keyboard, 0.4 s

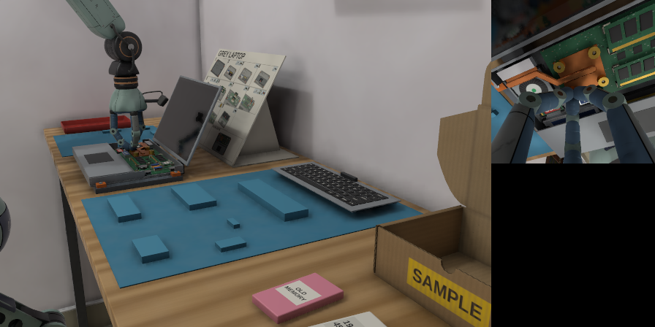R -304 305 1230, 0 100 0, -46 0 -89, 0, tips 0 -8 145, 7 4 145, -7 3 145. Base. Camera 345, 0 28 96, 100 2 0

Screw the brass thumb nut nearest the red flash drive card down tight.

> r5 s1 q10 z14 thumb 0 -20 8 index 23 14 13 middle -24 13 13
